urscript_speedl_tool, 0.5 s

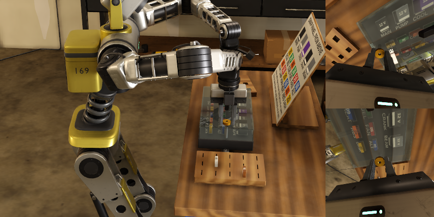R 204 813 1498, 0 100 0, 100 0 -4, 27. L 235 813 1779, 0 100 0, -72 0 -69, 25. Base. Camera 913, 0 46 89, 100 0 0

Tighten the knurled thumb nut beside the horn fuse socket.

speedl(in_tool([0.000, 0.000, 0.000, 0.00, 0.00, 0.00]), a=5) # right
rq_move(170) # right
speedl(in_tool([0.000, 0.001, 0.000, 0.00, 0.00, 0.01]), a=5) # left
rq_move(170) # left
set_base([0.000, 0.000, 0.000])
